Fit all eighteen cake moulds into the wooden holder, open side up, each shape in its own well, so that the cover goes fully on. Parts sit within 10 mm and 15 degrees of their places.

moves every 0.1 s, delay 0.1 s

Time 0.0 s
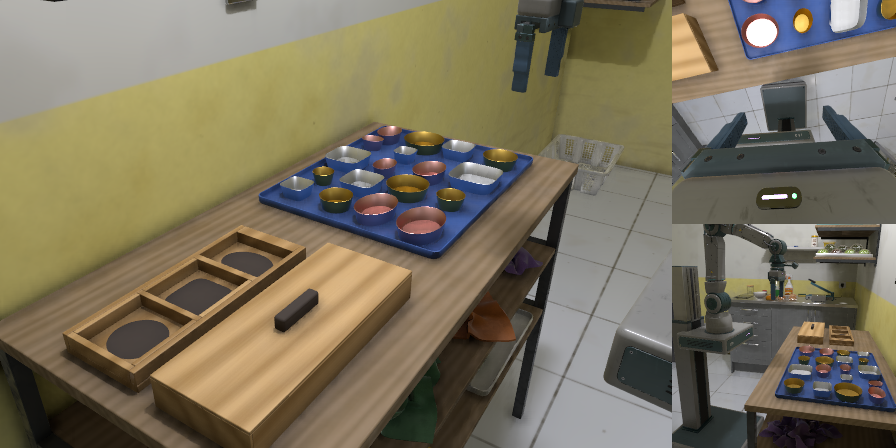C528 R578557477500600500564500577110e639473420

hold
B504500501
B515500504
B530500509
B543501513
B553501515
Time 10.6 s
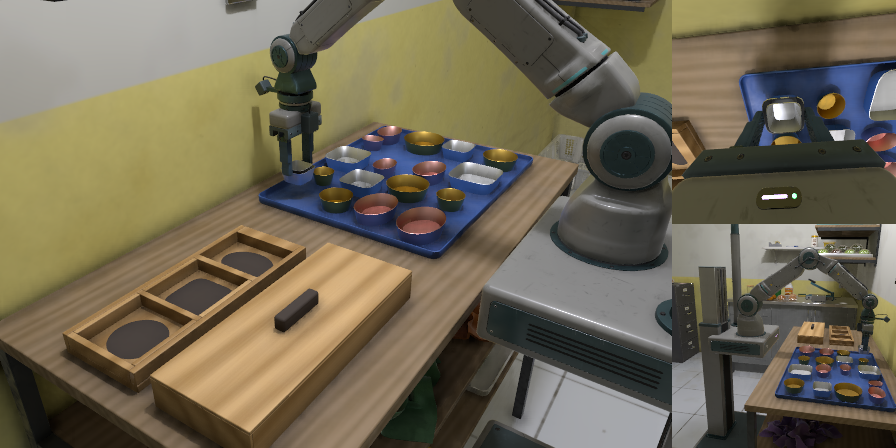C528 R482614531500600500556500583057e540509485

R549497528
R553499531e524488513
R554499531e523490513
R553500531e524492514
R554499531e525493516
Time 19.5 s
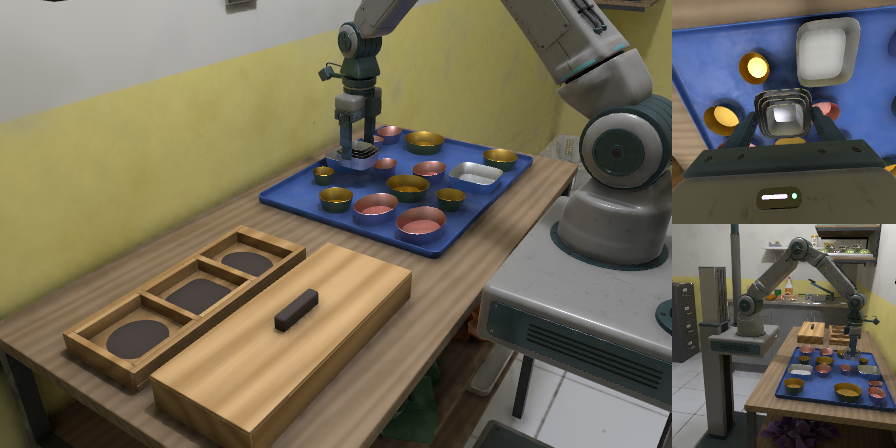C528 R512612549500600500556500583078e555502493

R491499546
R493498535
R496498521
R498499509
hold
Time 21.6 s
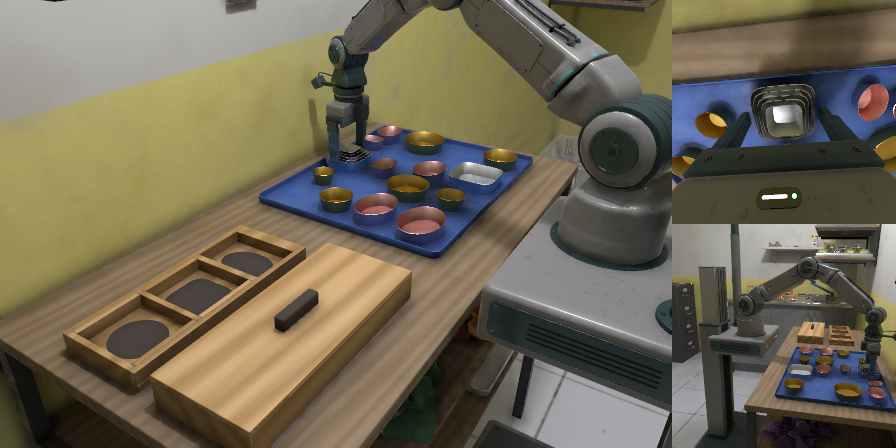C528 R507623570500600500556500583098e550521508

R500500500
R500500500500500500485
hold
R500500500
hold
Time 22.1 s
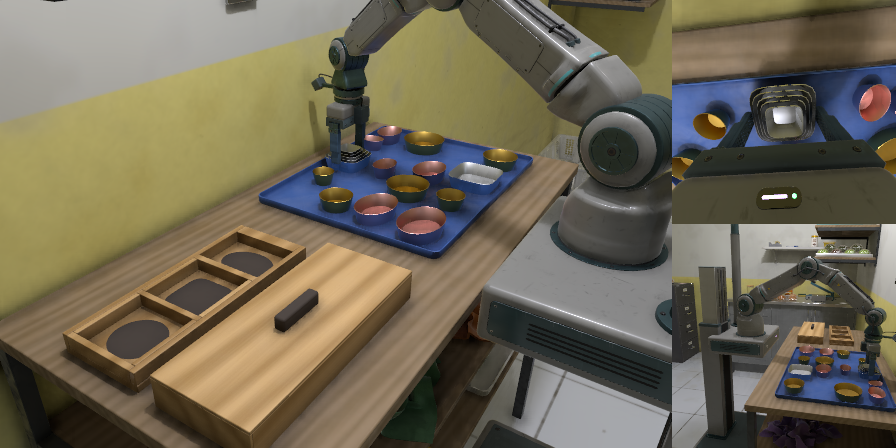C528 R508624570500600500556500583089e550521508

R500499500
R500494500500500500492
R500487500
R500480500
R502476500
R511478496
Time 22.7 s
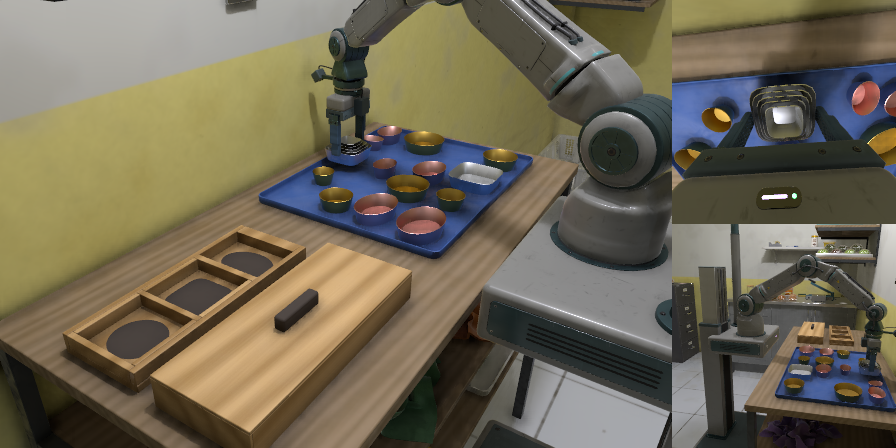C528 R508618570500600500556500583089e551519507

R523484491
R537491486
R547496482
R552499479
R553499479
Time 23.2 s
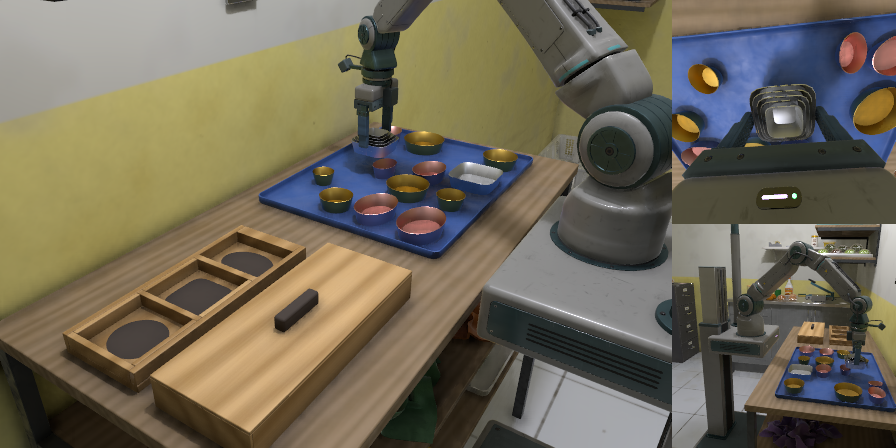C528 R525612564500600501556500583089e560506501

R552499479499500500500
R552499480
R552499480
R551499479
R551499479
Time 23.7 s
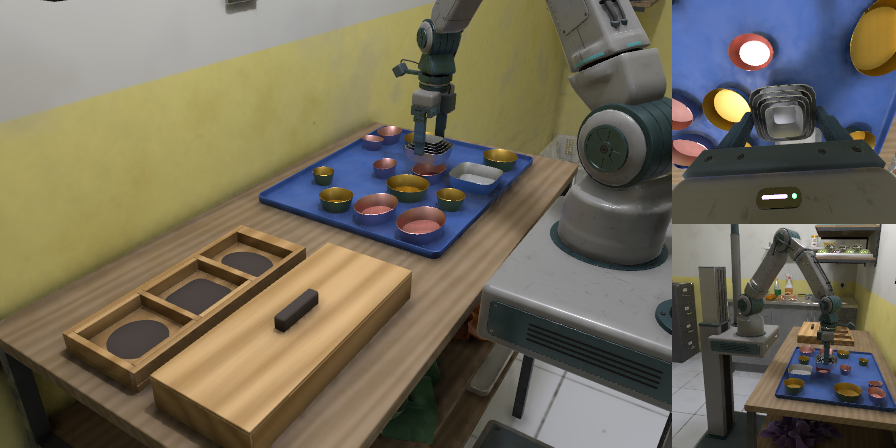C528 R554612553499600500556500583089e575493495

R550499480
R541498484
R529498489
R515499494
hold
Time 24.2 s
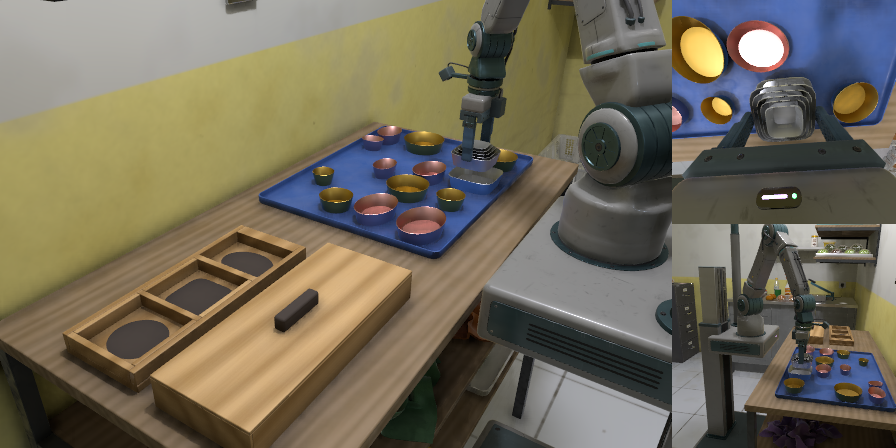C528 R576612544499600500556500583089e587486490

hold
hold
R500508500
R500517500
R499521500
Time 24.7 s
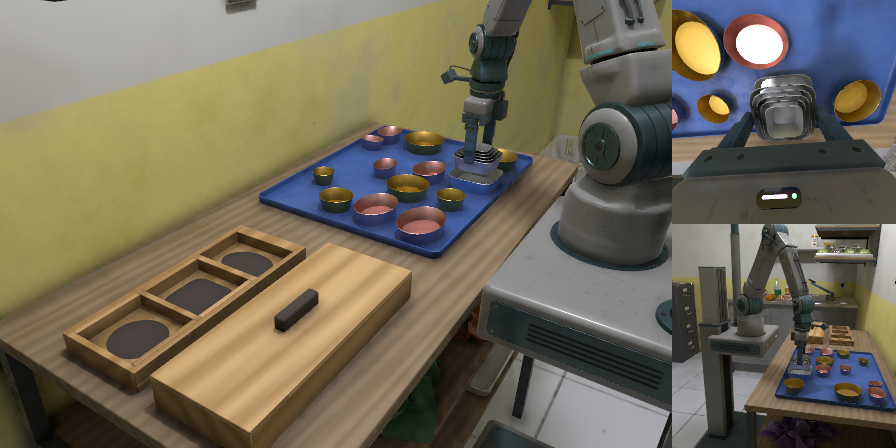C528 R576614544500600500556500583089e587486491

R500519500
R500514500
R500508500501500500520
R500503499
hold
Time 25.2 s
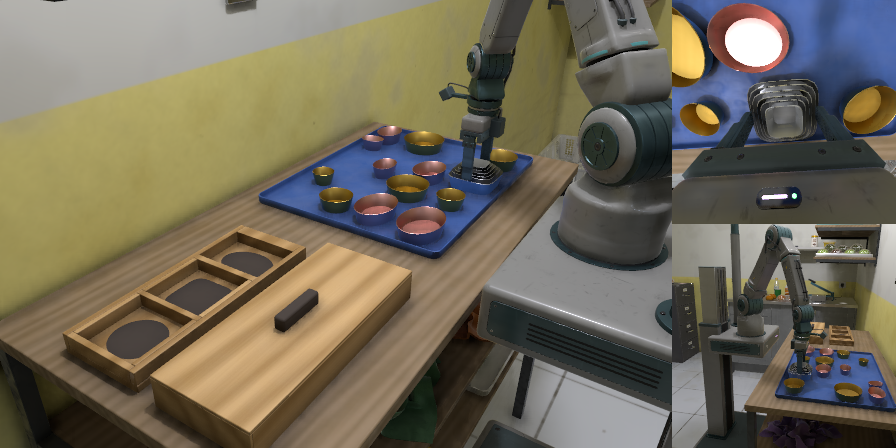C528 R576622544500600500556500583105e585490497

hold
R500501501
R500503500
R500506500
R500505500
R500502501500500500485
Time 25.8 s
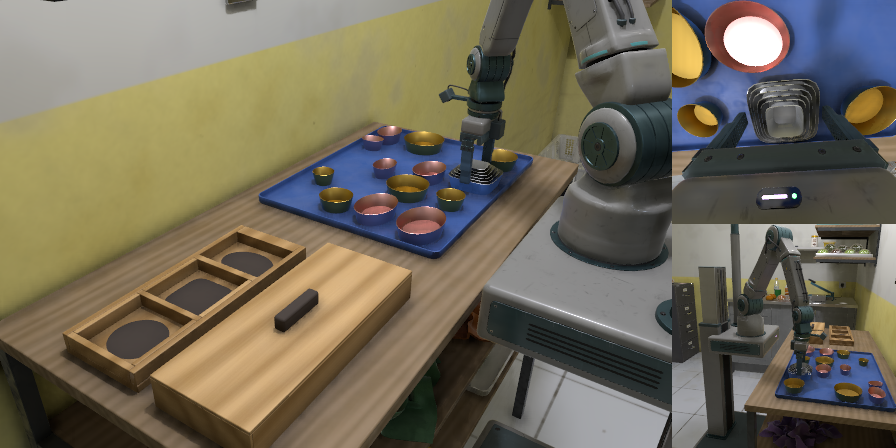C528 R576624544500600500556500583109e585491498

hold
hold
hold
R500499500500500500492
R500494500
R500487500
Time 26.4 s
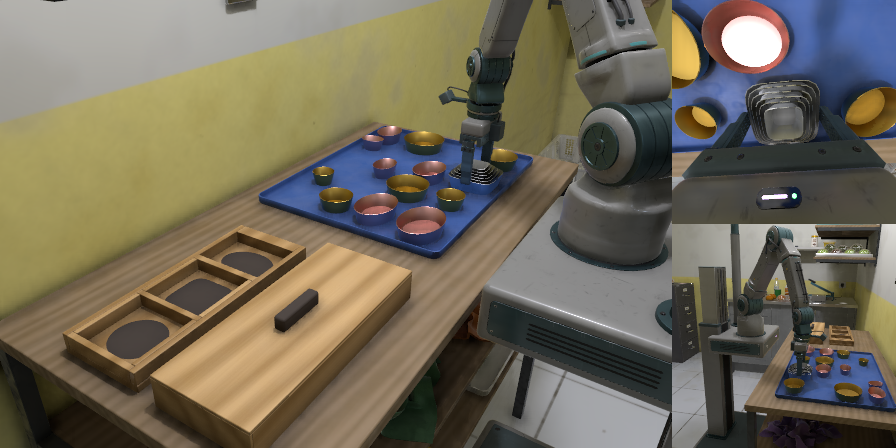C528 R576624544500600500556500583099e585492498

R500480500
R499476498
R490478491
R479484482
R465492472
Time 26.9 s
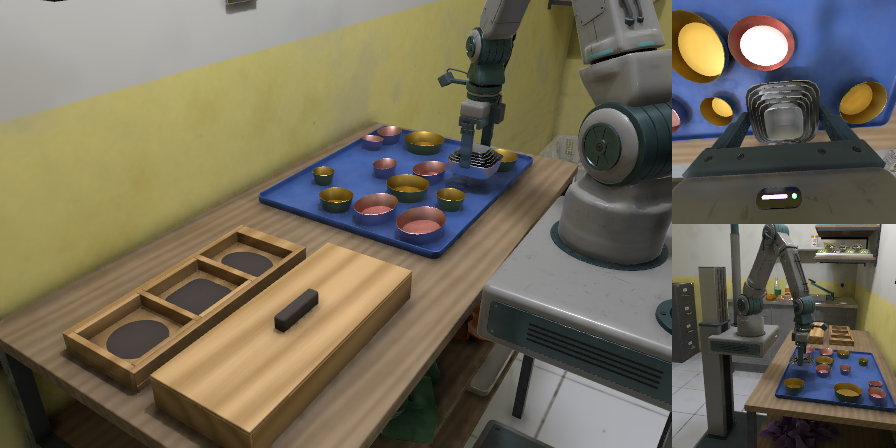C528 R573614541500600501556500583099e586486490

R455497463
R451499459
R451499459
R452499459
R452499459499499501500
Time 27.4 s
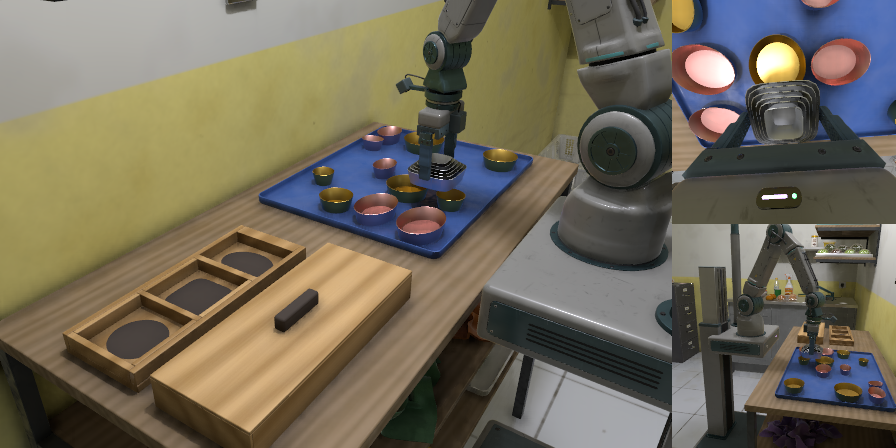C528 R549612521500600501556499583099e577483478

R451500459
R451500460
R451500460500500500500
R452498459
R452495459e478505478
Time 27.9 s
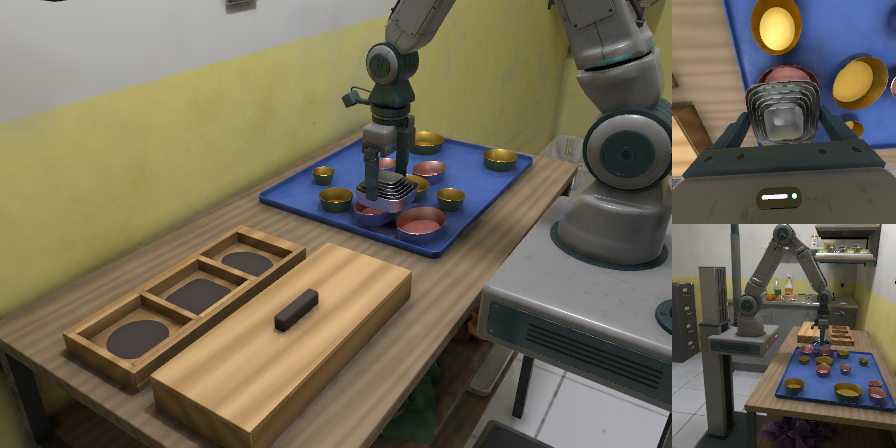C528 R522612498500600500555500583099e566484468

R451492459
R451488459
R452488460
R452492460
R451497459500499500500
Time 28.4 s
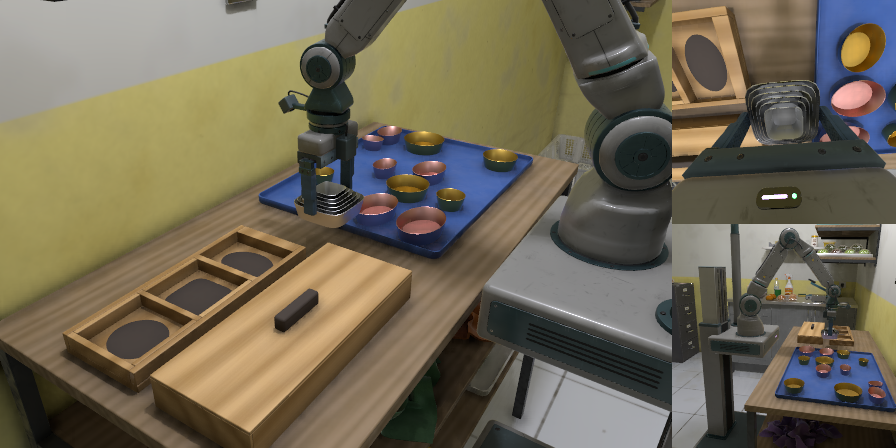C528 R496607476500600500555500583099e556487457

R451499459
R452500460
R452500460
R451500459
R451504459
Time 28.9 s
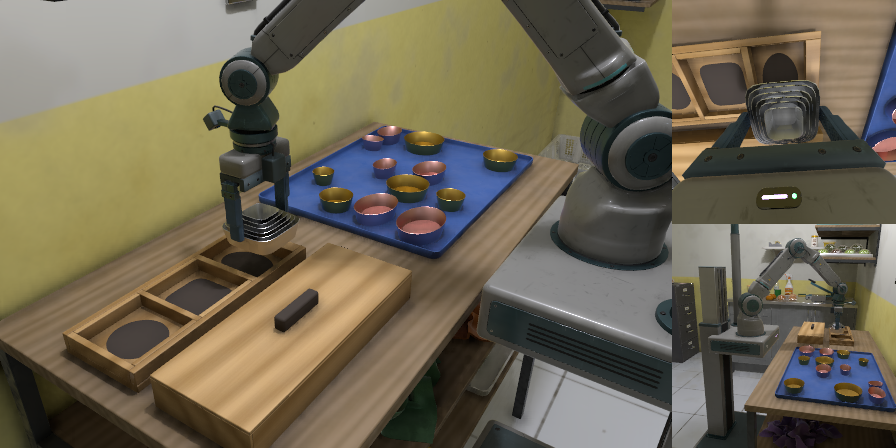C528 R469607453501600500555499584099e541496447

R453508461
R462506469
R473501478
R487498489
R496499497
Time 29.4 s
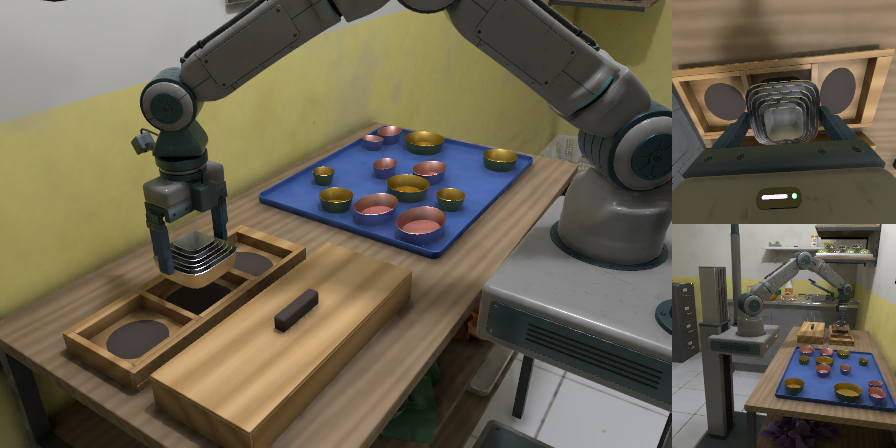C528 R449609436500600500554500584099e527511439

hold
hold
hold
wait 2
R501499501
hold
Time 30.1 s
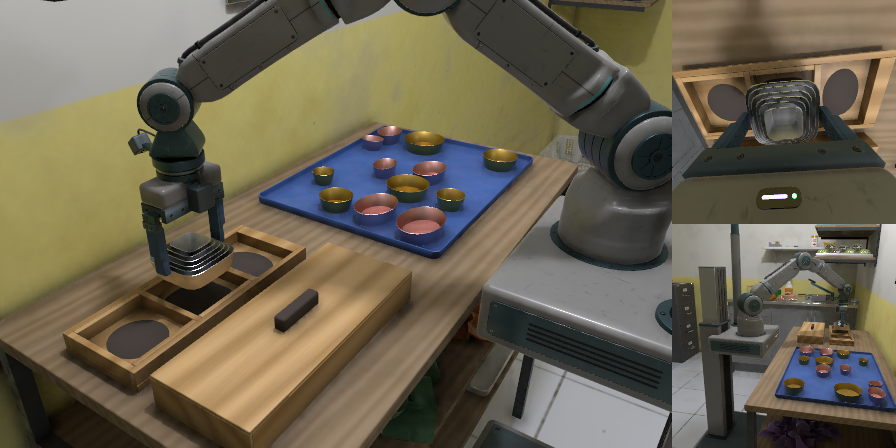C528 R448609436500600500555500584099e527512438

hold
hold
R501510500
R502522500
R501525500
R501521500
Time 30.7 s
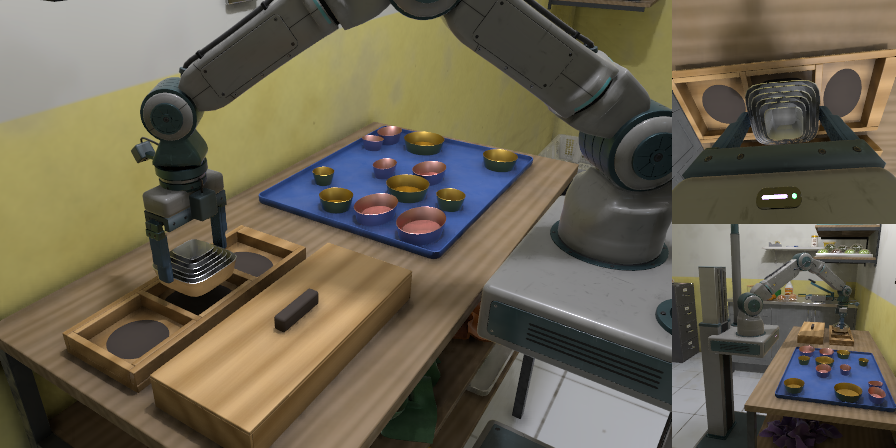C528 R449614436500600500555500584099e526514438

R501514500
R500508500500500501514
R500503500500500501509
hold
hold
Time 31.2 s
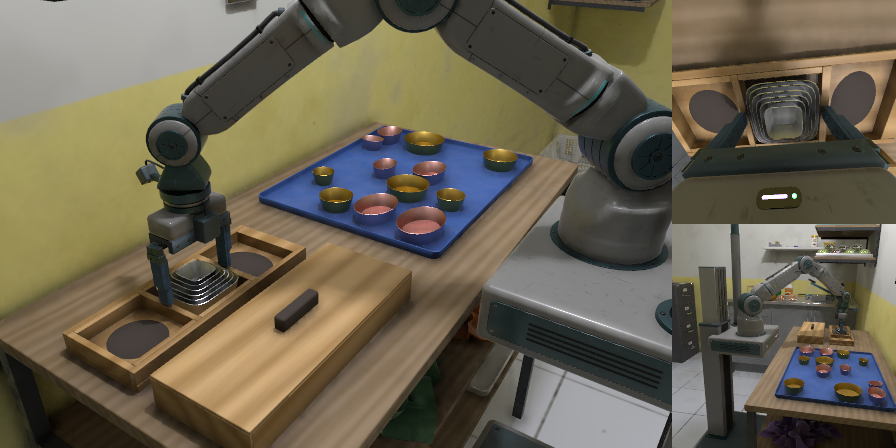C528 R449621436499600500555500584108e524517438

hold
hold
R500494500
R500487500
R500480500
R501477502500499499460
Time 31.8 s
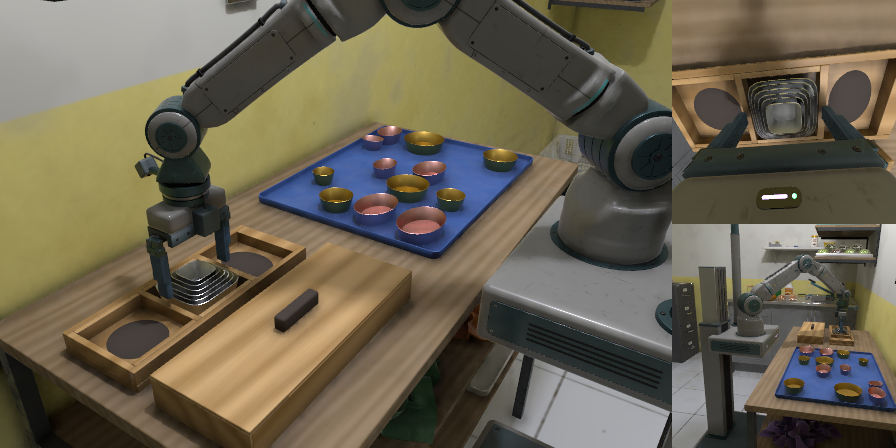C528 R449618436499600500555500584108e525515438

R506481512500499500460
R512489525500499500460
R519495540499499500460
R524499552499499500460
R526503557500498500463
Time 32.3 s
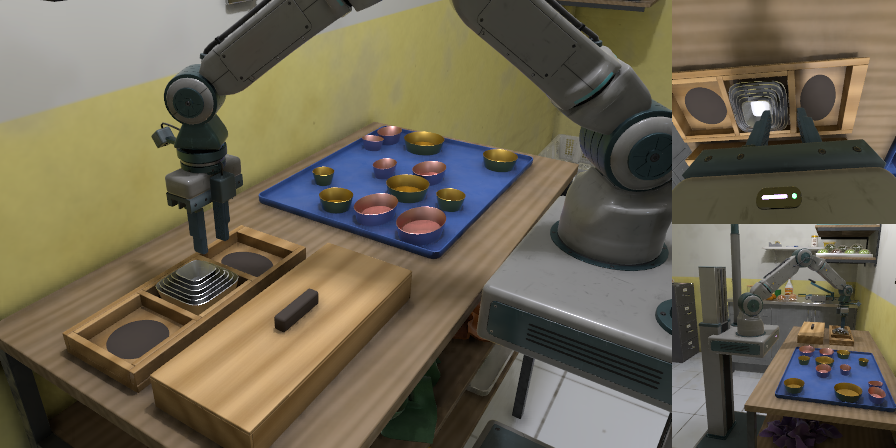C528 R455611449499600500553501585027e530508444

R527506556
R526506556500498499500
R526503557500498499500
R527501557
R527500556501498500500
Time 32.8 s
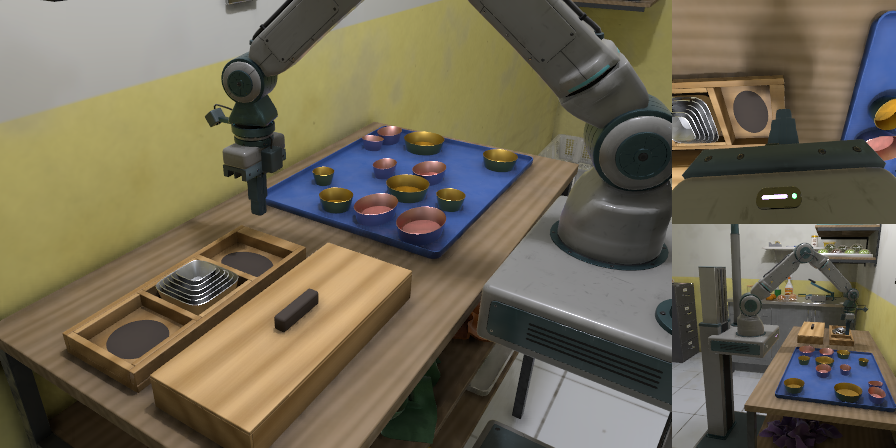C528 R469613480500600499550501587000e536503460

R527500556
R526501556500498500500
R526501556
R526501556500498500500
R527500556
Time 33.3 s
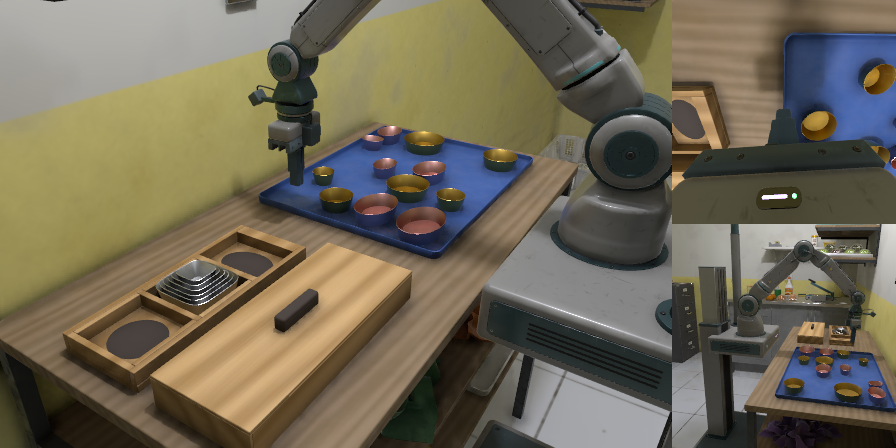C528 R484613511499600500547501588000e543501475

R527501557500498500500
R526501557
R526501556500498500500
R526500556
R527500556501499500500
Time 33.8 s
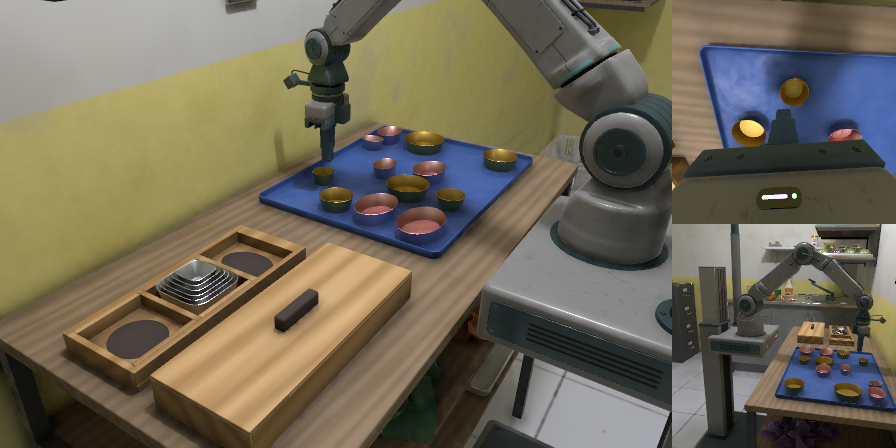C528 R498614542500600499544501590000e550505492

R527501556501498500500
R526501556500498500500
R526501556500498500500
R527501556
R527501556501498500500
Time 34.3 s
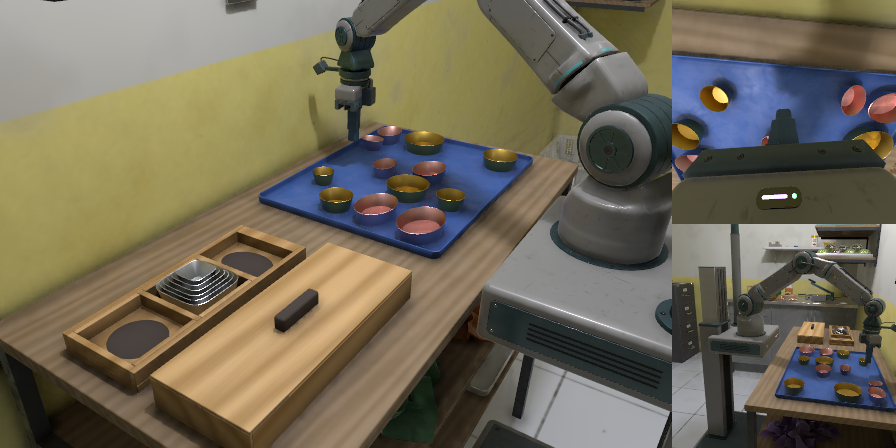C528 R512614574500600499541501591000e557515508

R526501554
R521501544500499500500
R515500531500499500500
R507500516
R502500505
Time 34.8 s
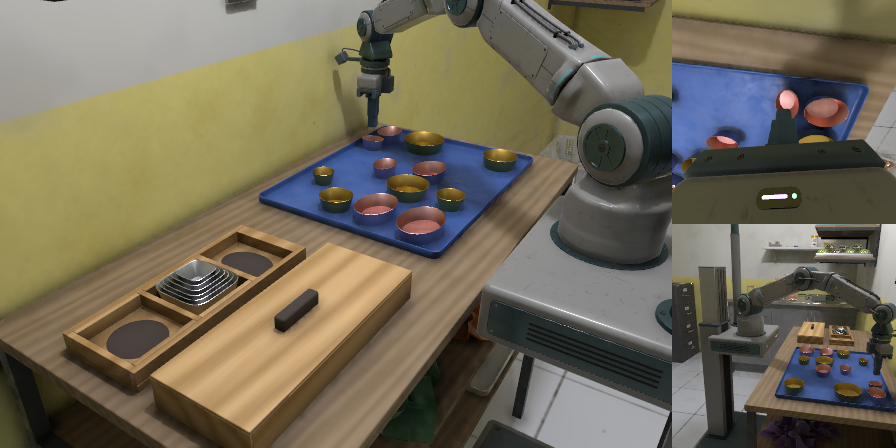C528 R523614597500600499538501592000e563531522

hold
hold
hold
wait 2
R499500500
hold
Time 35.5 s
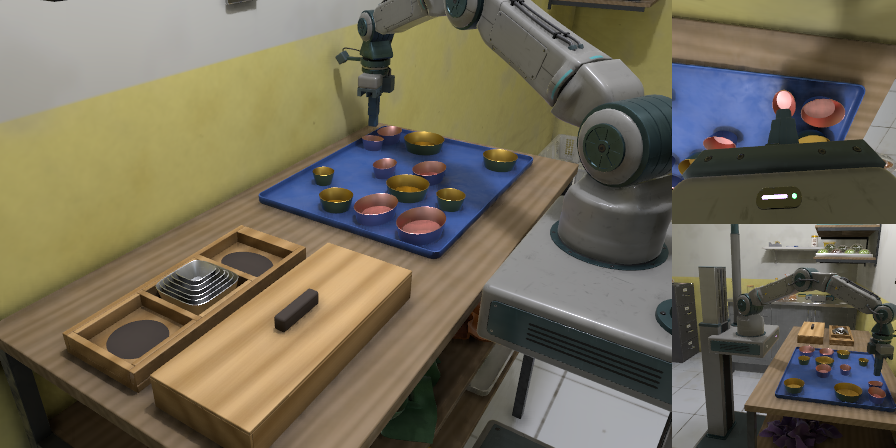C528 R523614597500600500538500592000e563532523

hold
R500500499
hold
R500503500
R500509500
R500516500
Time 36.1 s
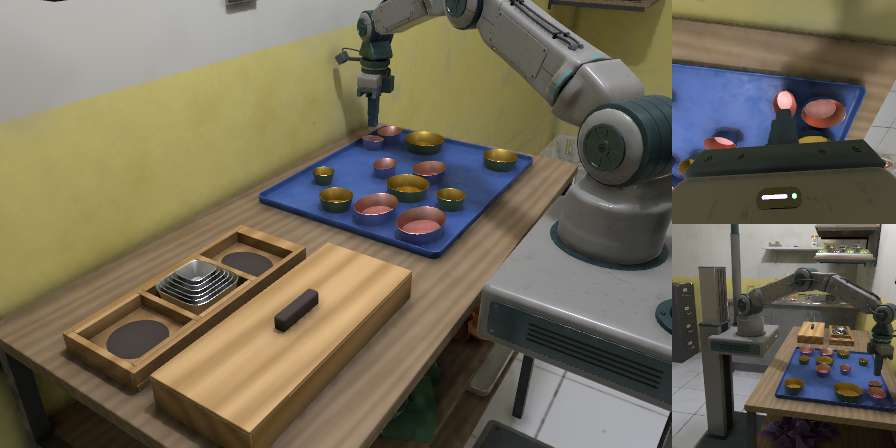C528 R523615597500600500538500592000e563532523

R500520500
R500517500
R500511500
R499505498
R498502496
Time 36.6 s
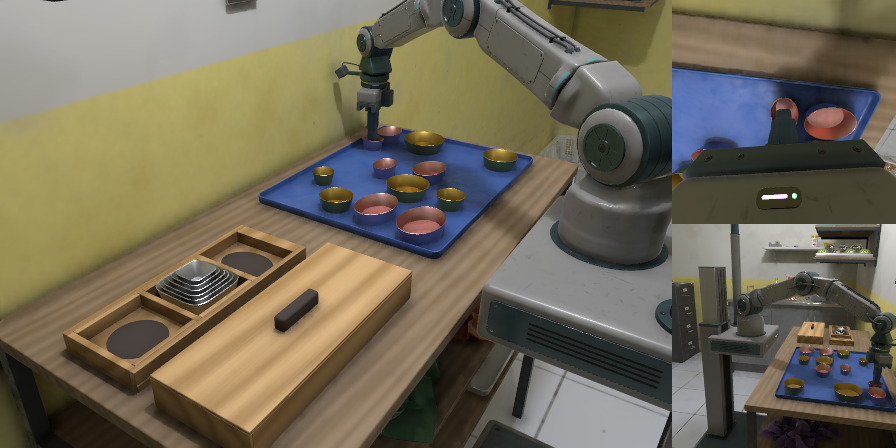C528 R523623597500600500538500592000e562536524

R497500494
R497499493
R498499494
hold
R501500501
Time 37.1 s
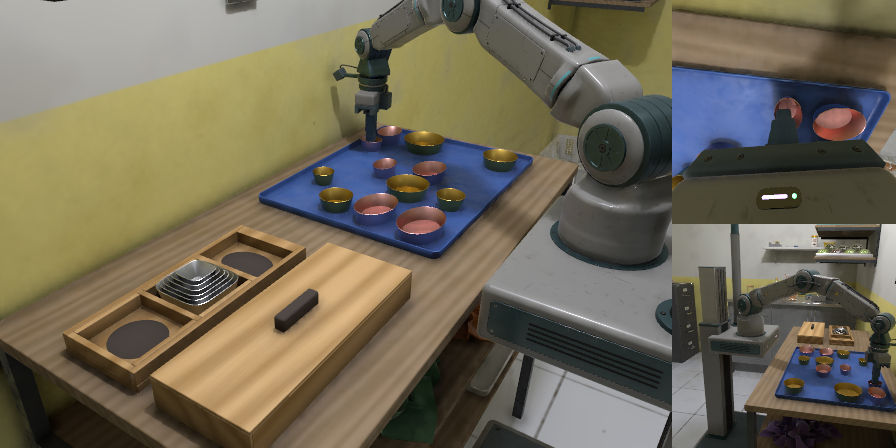C528 R522624594500600500538500592000e562534523

R502500504
R502496505
R501489503
R500483501500500500540
R500481499500500500540
